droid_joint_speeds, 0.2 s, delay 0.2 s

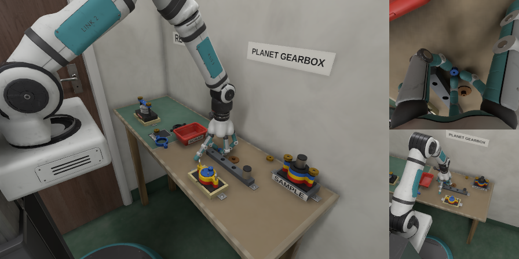R joints 3 47 102 0 30 69, 583 -26 2, 0 0 -100, 31 -95 0, 24, tips 0 -20 132, 112 -37 130, 12 16 133, -12 16 133, -113 -37 129. Torso joints 706. Base. Camera 106 -549 511, 49 72 -50, 82 -57 -2

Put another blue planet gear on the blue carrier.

[0.00, 0.00, 0.00, 0.00, 0.00, 0.00, 0.94, 0.000, 0.013, -0.004, 0.000, 0.000, 0.000, -0.010, -0.013, 0.000, 0.009, -0.013, 0.000, 0.000, 0.000, 0.000, 0.000, 0.000, 0.000, 0.00]
